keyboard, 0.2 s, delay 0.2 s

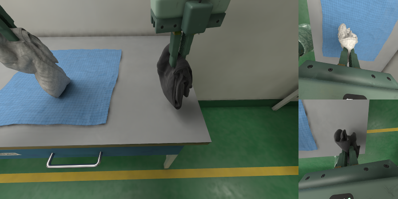R 62 160 237, 2 100 4, 98 -2 18, 8. L -320 130 297, 0 100 9, 1 -9 100, 7. Base. Head 0 52. Camera 481, 0 79 62, 100 0 0

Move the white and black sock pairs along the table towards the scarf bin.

R> a5 f1 w4 q5 x3 L> r5 x7
